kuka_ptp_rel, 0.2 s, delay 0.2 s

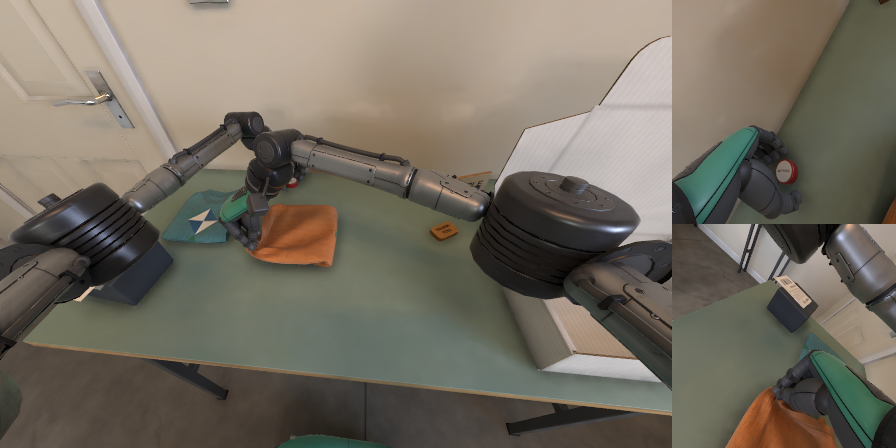R joints 94 -6 -86 62 97 -61 -31, 481 224 50, 1 -6 -100, -8 99 -6, 0, tips 16 49 124, 23 52 126, 4 51 127, -12 47 122, -28 49 109. L joints 85 25 -63 43 72 -57 -19, 745 214 18, 0 7 -100, -87 50 4, 53, tips 15 -13 124, 21 -81 125, 4 -81 125, -13 -82 122, -27 -83 109. Torso joints 179. Base. Head 7 33. Camera 179 11 425, 70 9 -71, 11 -99 -2

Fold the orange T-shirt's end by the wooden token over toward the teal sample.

R: PTP_REL {A1 0.26, A2 -0.46, A3 -0.07, A4 -0.35, A5 -0.10, A6 -0.58, A7 0.13}
L: PTP_REL {A1 0.02, A2 -0.02, A3 -0.04, A4 0.04, A5 -0.06, A6 -0.01, A7 0.09}
L: GRIP(52.4)
